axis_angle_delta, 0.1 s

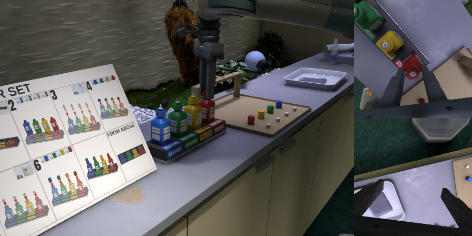R 481 -260 309, 0 0 -100, 14 99 0, 128. L 521 436 134, 0 0 -100, 95 -32 0, 37. Base. Camera -354 1265 458, 74 -60 -32, -63 -78 1

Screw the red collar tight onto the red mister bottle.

right position: 0.0 0.0 0.0
left position: 0.0 0.0 0.1; rotation: 0.00 0.00 1.00 10.3
base: 0.0 0.0 0.0
